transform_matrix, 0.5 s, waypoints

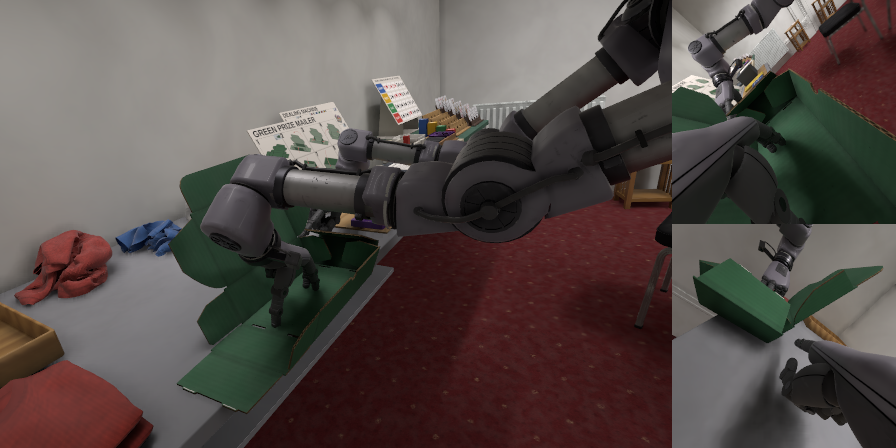R 654 -284 786, 12 18 -98, 48 85 22, 0, tips 31 82 89, 30 145 96, 5 33 72, -11 38 58, -27 36 54. L 636 2 795, 11 -4 -99, 21 98 -2, 96, tips 16 10 122, 26 -106 124, 5 -107 125, -11 -40 66, -27 -38 59. Base. Camera 394 534 1150, 25 -90 -36, -97 -23 -11
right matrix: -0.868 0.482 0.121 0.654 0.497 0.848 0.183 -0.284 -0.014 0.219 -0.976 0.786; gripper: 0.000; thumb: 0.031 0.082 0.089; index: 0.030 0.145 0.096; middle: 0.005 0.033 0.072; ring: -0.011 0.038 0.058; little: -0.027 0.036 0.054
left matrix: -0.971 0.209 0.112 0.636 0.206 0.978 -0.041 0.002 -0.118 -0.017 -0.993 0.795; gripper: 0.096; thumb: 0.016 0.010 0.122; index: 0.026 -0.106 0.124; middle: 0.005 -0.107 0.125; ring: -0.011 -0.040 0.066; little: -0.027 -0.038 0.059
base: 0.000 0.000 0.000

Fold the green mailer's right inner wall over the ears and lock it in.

right matrix: -0.871 0.469 0.149 0.648 0.490 0.853 0.178 -0.239 -0.044 0.228 -0.973 0.782; index: 0.031 0.145 0.095; middle: 0.005 0.040 0.064; ring: -0.011 0.038 0.059
left matrix: -0.973 0.210 0.099 0.630 0.207 0.978 -0.034 0.004 -0.104 -0.012 -0.994 0.784; gripper: 0.087; thumb: 0.016 0.007 0.124; middle: 0.005 -0.102 0.127; little: -0.027 -0.037 0.060
